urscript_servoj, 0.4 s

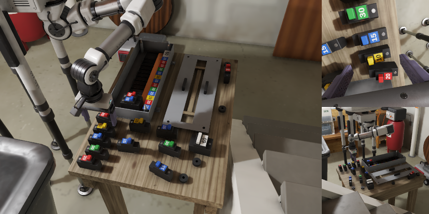R joints -5 106 92 129 78 79 -22, 430 -322 94, 0 1 -100, -98 17 0, 92. Torso joints 602. Base. Camera 711 -937 856, -7 67 -74, 100 7 -4
servoj([-0.0871, 1.8588, 1.6071, 2.2430, 1.3627, 1.3728, -0.3846])
rq_move(41)
set_torso([0.602])
set_base([0.000, 0.000, 0.0000])

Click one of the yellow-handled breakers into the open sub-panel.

servoj([-0.0777, 1.8332, 1.6628, 2.2455, 1.4166, 1.3448, -0.3929])
